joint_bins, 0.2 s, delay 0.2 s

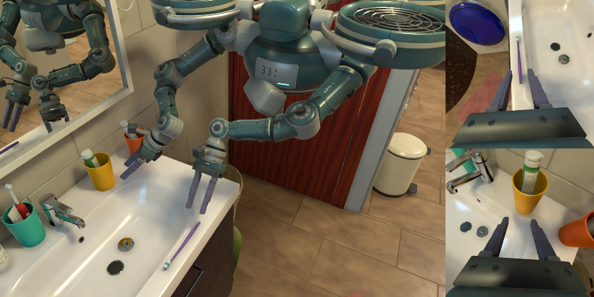R joints 41 48 -64 94 15 -91 -75, 403 -372 81, 35 -60 -71, -87 -50 0, 49. L joints 61 -15 -97 60 -158 74 91, 431 -92 81, 67 0 -75, 0 -100 0, 34. Torso joints 640. Camera 922 266 778, -68 -37 -63, -48 88 -1

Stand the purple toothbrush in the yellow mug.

130 129 128 131 130 126 127 155 131 129 128 131 130 130 128 107 119
